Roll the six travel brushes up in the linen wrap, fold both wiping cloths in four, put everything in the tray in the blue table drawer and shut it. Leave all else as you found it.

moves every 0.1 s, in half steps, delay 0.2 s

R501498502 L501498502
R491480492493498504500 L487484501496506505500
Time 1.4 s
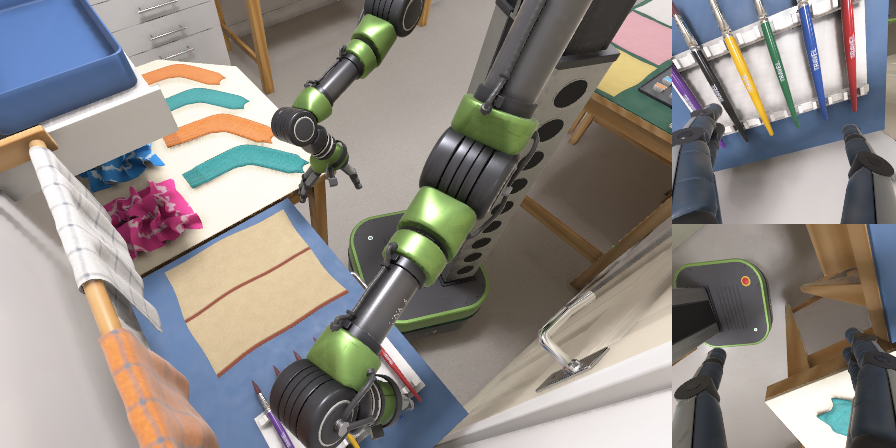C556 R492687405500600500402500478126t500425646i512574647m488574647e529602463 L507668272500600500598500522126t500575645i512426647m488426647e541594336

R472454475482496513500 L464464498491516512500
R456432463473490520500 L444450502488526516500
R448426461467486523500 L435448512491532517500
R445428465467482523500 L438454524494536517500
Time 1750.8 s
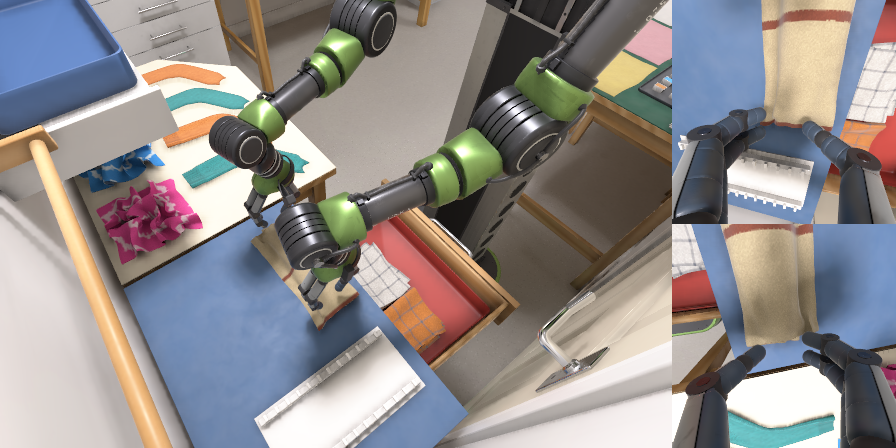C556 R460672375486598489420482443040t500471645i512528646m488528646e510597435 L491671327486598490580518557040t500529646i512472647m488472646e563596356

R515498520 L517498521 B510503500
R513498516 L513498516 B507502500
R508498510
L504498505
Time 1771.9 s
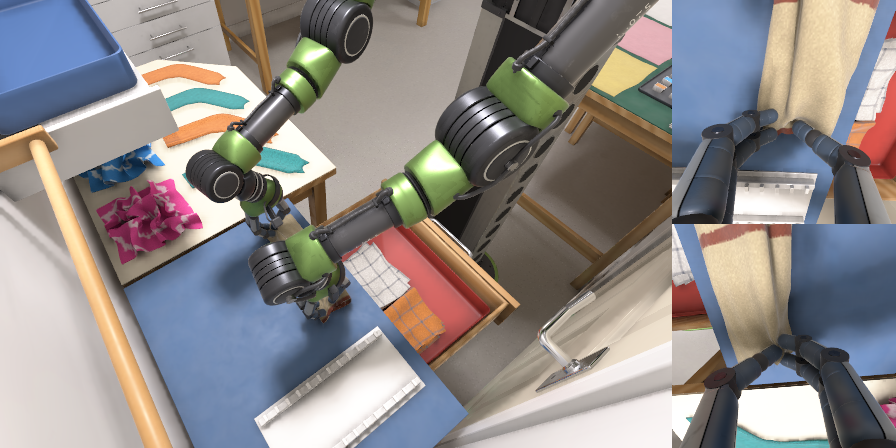C556 R458678370500600500418500442000t500489644i512502646m488502645e498590420 L490680326501600501582498558023t500521645i512481646m488482646e547588346

hold
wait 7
L502494501t500504500i500496500m500495500
L499490502
L493484503m500496500
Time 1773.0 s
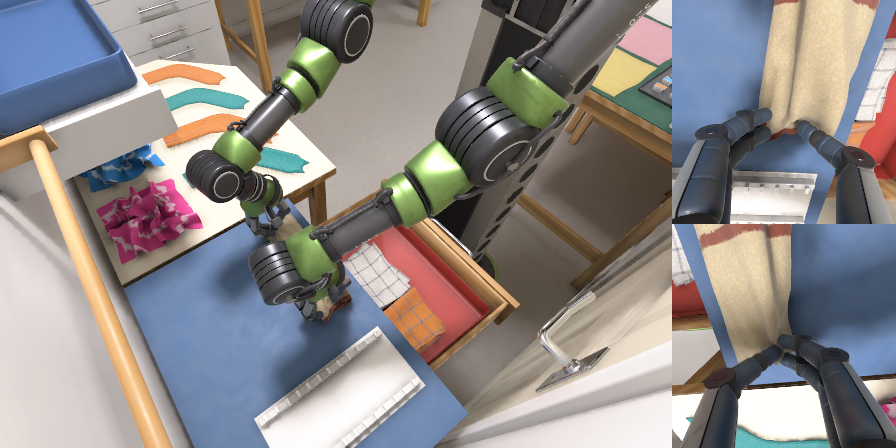C556 R458678370500600500418500442000t500489644i512502646m488502645e498590420 L490680326501600501582498558027t500523645i512479647m488479646e547588346

L487484505
L480486508
L476494510
L477504508
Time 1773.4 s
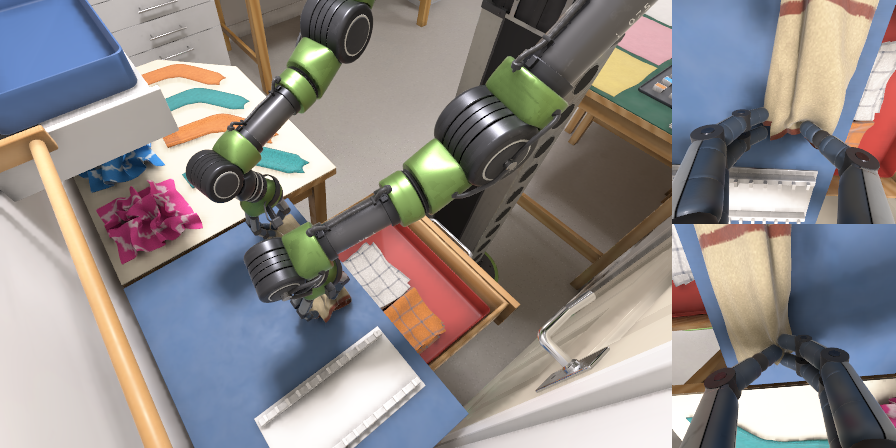C556 R458678370500600500418500442000t500489644i512502646m488502645e498590420 L488678326501600501582498558035t500526645i512475647m488474647e546588346

L481512506
L490514503
L498510503
hold
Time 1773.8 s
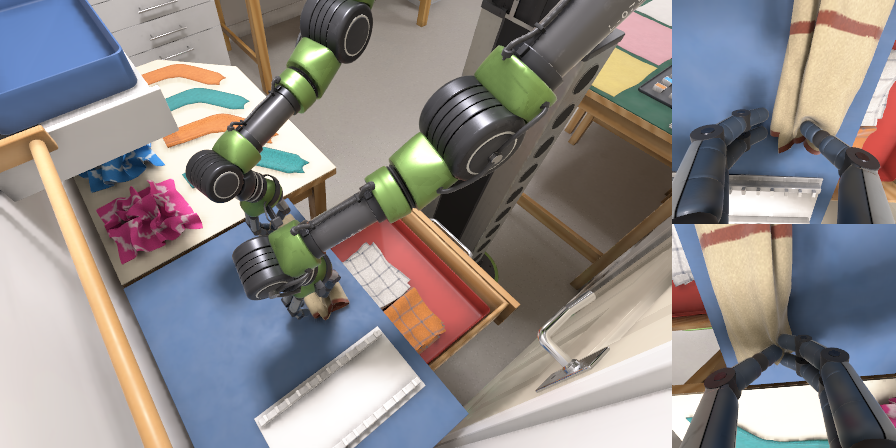C556 R458678370500600500418500442000t500489644i512502646m488502645e498590420 L484679327502600501582498558035t500527645i512475647m488474647e540583345

L503500502
hold
hold
hold
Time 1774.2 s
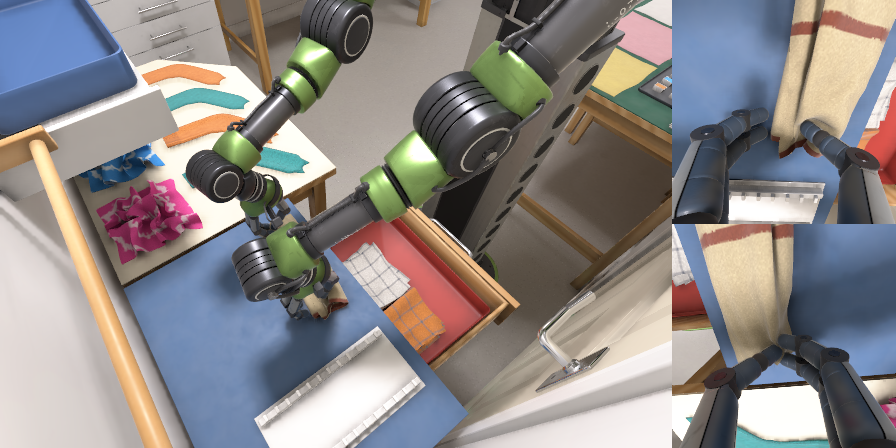C556 R458678370500600500418500442000t500489644i512502646m488502645e498590420 L483681327501600501582498558035t500527645i512475647m488474647e538581344

L502502501
L503504502
L503506502
L503506502
hold
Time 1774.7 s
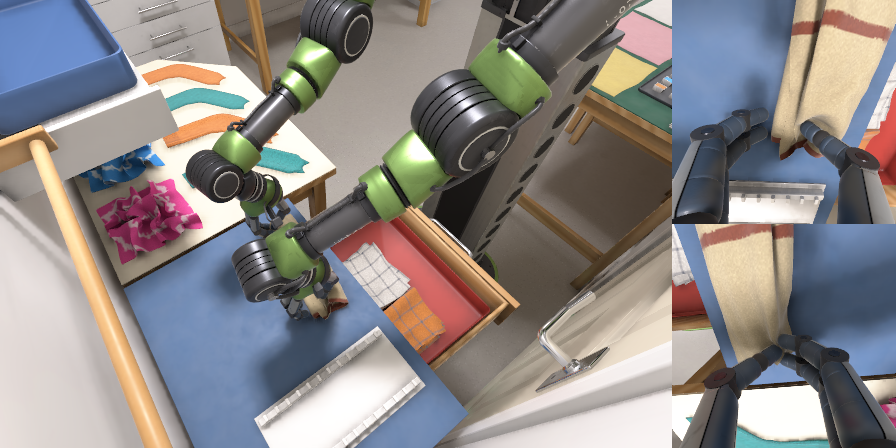C556 R458678370500600500418500442000t500489644i512502646m488502645e498590420 L483681327501600501582498558035t500527645i512475647m488474647e536579344

hold
hold
Lt500500501
hold
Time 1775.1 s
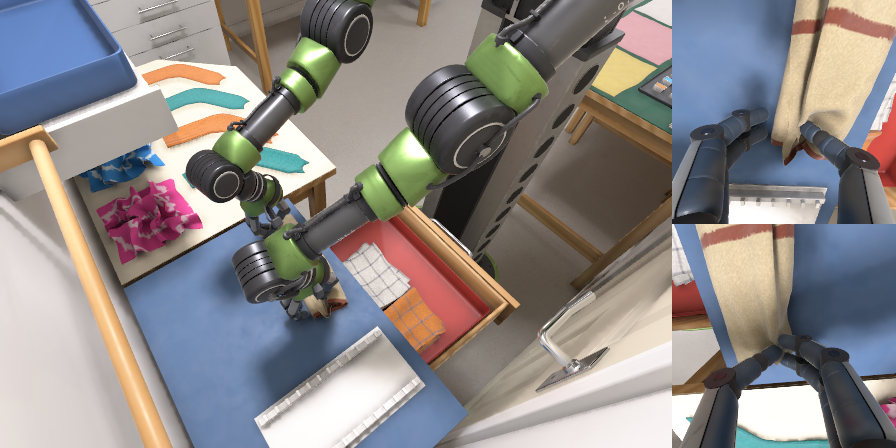C556 R458678370500600500418500442000t500489644i512502646m488502645e498590420 L483682327501600501582498558035t500527645i512475647m488474647e535578343

hold
hold
L506498502
hold
hold
Lt500501500
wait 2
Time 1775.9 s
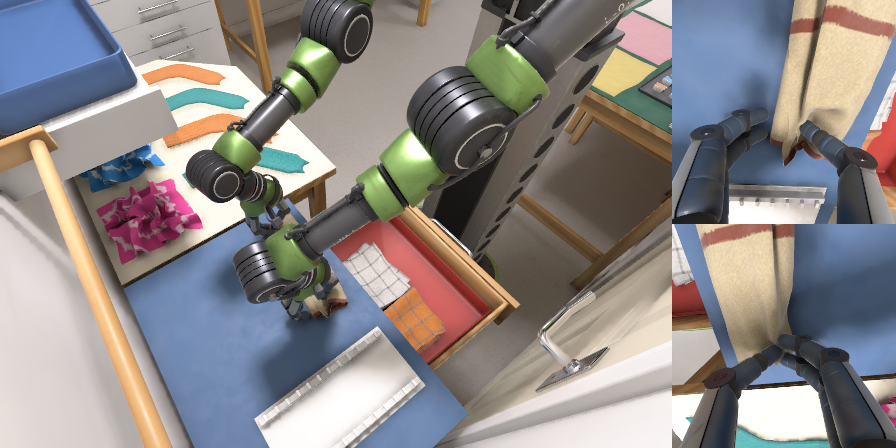C556 R458678370500600500418500442000t500489644i512502646m488502645e498590420 L483682327501600501582498558035t500526646i512475647m488474647e535578343

L503500502t500501499
L503502502
hold
hold
hold
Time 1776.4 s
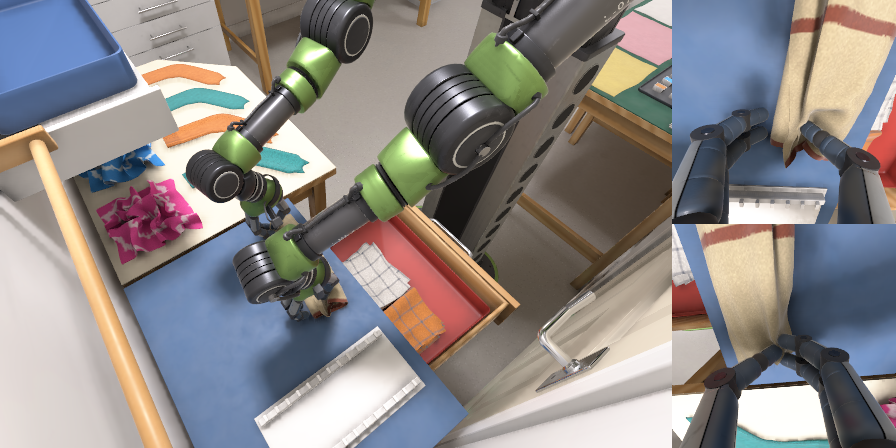C556 R458678370500600500418500442000t500489644i512502646m488502645e498590420 L483683327501600501582498558035t500527645i512475647m488474647e534578343

L506500502t500498501i500504500m500504500
Lt500497501i500505500m500505500
L508500503t500496501i500505500
L507500505t500496500i500505500m500505500
Lt500495500i500505500m500505500
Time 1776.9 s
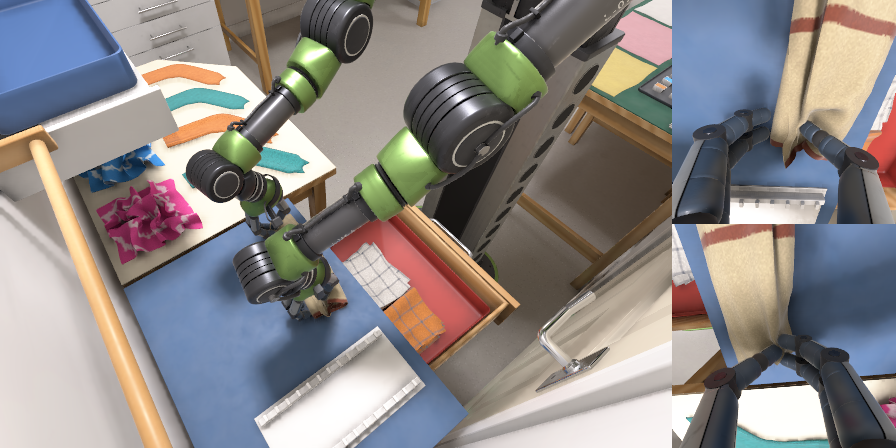C556 R458678370500600500418500442000t500489644i512502646m488502645e498589420 L483683327502600501582498558031t500525645i512478647m488478647e534577343

L507500505t500495500i500505500m500505500
Lt500495500i500505500m500505500
L508500503t500495500i500505500m500505500
Lt500495500i500506500m500505500
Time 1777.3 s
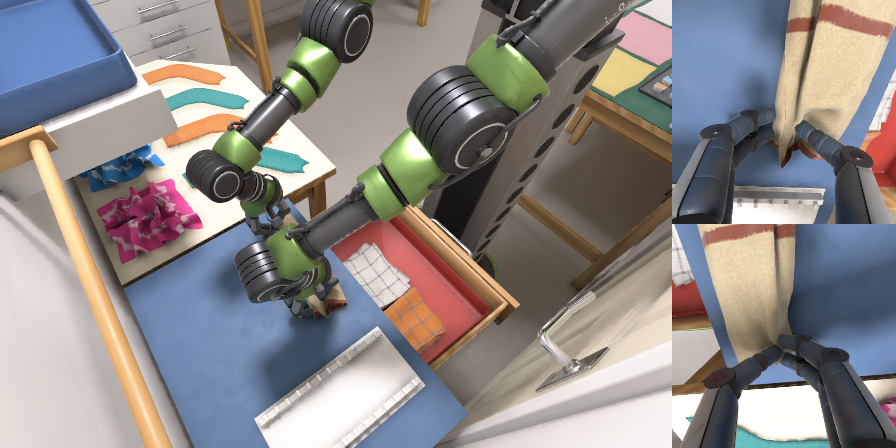C556 R458678370500600500418500442000t500489644i512502646m488502645e498589420 L484683328502600501582498558020t500520645i512483647m488483647e535578343

L506500502t500495500i500506500m500505500
L508500503t500495500i500506500m500505500
Lt500495500i500507499m500505500
L507502505t500501500i500508499m500505500
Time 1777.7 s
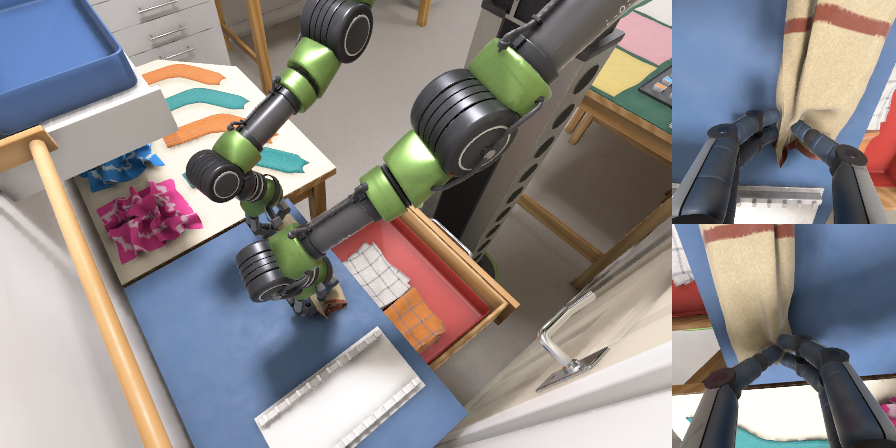C556 R458678370500600500418500442000t500489644i512502646m488502645e498589420 L484683328501600501582498558011t500516646i512488648m488488647e537580344

Lt500501500i500506499m500506500
Li500503499m500506500
Li500503498m500506499
L508502503t500497499i500506498m500503499
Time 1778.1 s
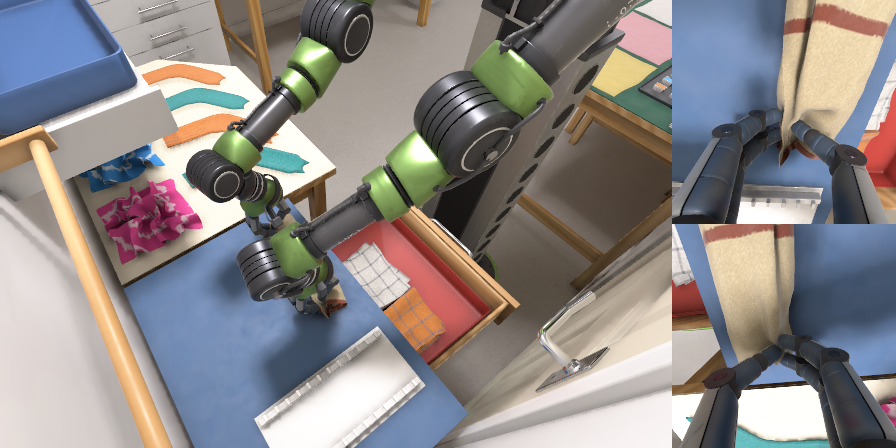C556 R458678370500600500418500442000t500489644i512502646m488502645e498589420 L484683328501600501582498558009t500517646i512489648m488493647e538581344

Lt500490496i500511496m500507496
Lt500485494i500515494m500512494
Lt500483493i500516493m500513493
Lt500485494m500511494
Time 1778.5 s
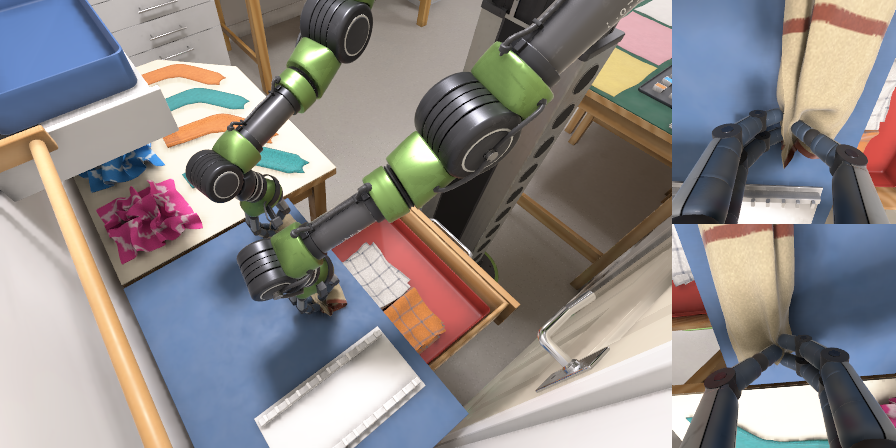C556 R458678370500600500418500442000t500489644i512502646m488502645e498590420 L485682328501600501582498558005t500516645i512491648m488496647e538582345

Lt500491497i500509496m500507497
Lt500496499i500504498m500504498
Lt500499500i500502499m500503499
Lm500503499
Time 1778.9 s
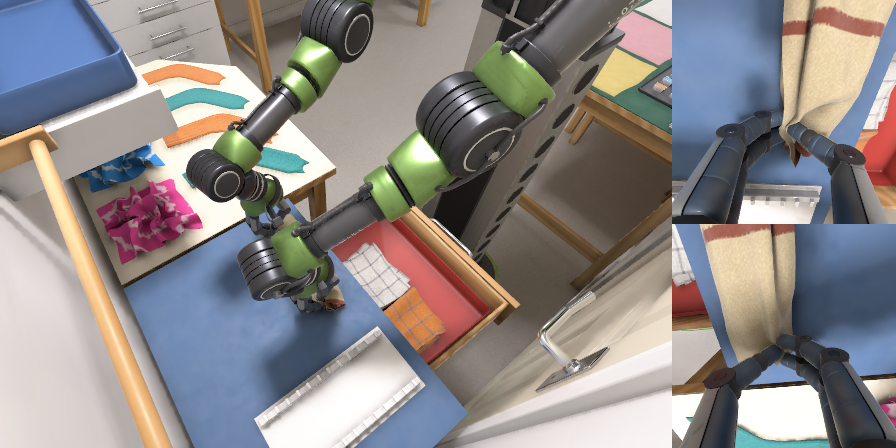C556 R458678370500600500418500442000t500489644i512502646m488502645e498589420 L485682328501600501582498558000t500512643i512496645m488497646e538582345

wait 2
Rt500513494i500488494m500489494 L505504503t500497500i500503499m500504498
R502498501t500514493m500488494 L505500503t500496500i500504499m500505498
L507494505t500495499
R503496502499500502500 L507488505i500505498m500506498
